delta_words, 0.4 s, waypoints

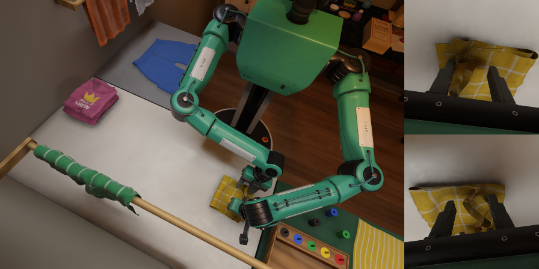R 256 851 230, -24 96 -16, 90 16 -41, 50. L 213 855 145, -8 98 20, -89 -16 42, 50. Base. Camera 1664, 8 87 49, 100 -9 0

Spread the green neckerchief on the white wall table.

R left 6 up 4 away 3 tipnear 3 tipright 6 L left 4 up 4 away 3 tipnear 3 tipright 6
